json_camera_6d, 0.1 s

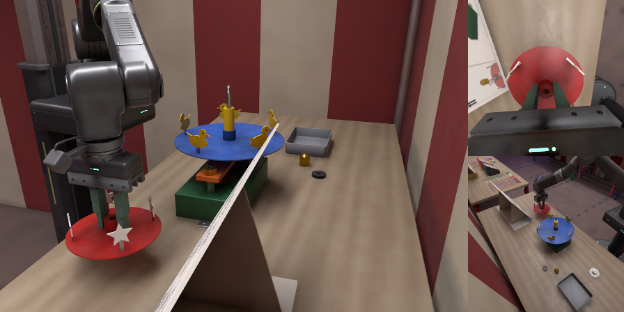R -202 109 650, 1 92 38, -95 -11 29, 28. Base. Camera 426, -1 -93 -38
{"arm": {"position": [-0.202, 0.109, 0.650], "rotation": [-0.309, 0.367, -0.877, -0.951, -0.109, 0.290], "gripper": 0.028}, "base": [0.000, 0.000, 0.000]}

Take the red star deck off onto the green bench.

{"arm": {"position": [-0.217, 0.150, 0.646], "rotation": [-0.295, 0.361, -0.885, -0.956, -0.102, 0.277], "gripper": 0.018}, "base": [0.000, 0.000, 0.000]}
